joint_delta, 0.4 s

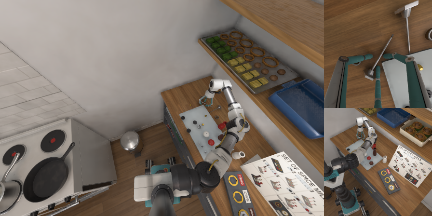R joints 73 54 -67 53 -103 89 27, 628 -488 13, 0 0 -100, -87 50 0, 40, tips 0 -26 199, 22 13 199, -23 13 199. Torso joints 363. Base. Camera 70 -17 1011, 48 -4 -88, -10 -100 -1

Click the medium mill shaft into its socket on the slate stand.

R499500500500500498501483t500513501i487493501m500500500 B500500500
